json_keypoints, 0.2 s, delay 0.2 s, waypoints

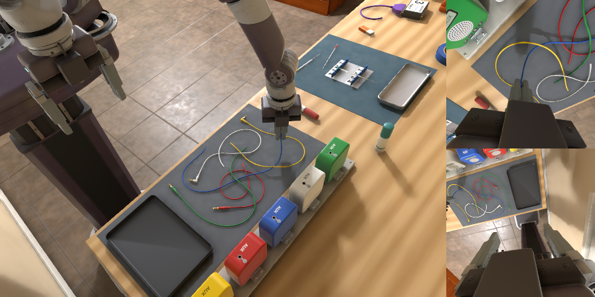R 346 50 379, 0 0 -100, 0 -100 0, 94. L 446 428 59, -1 2 -100, -72 -70 -1, 5. Camera 809 -29 720, -52 37 -77, 69 72 -12
{"right": {"points": [346.3, 50.7, 499.5, 346.1, 107.4, 379.3, 346.0, -6.6, 379.6]}, "left": {"points": [446.6, 425.9, 179.0, 436.8, 419.7, 58.9, 454.8, 437.1, 59.2]}}

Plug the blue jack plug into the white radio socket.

{"right": {"points": [346.9, 50.0, 499.3, 346.8, 106.9, 379.2, 346.8, -7.1, 379.3]}, "left": {"points": [463.3, 437.4, 201.1, 465.8, 426.7, 81.1, 471.3, 446.4, 81.2]}}
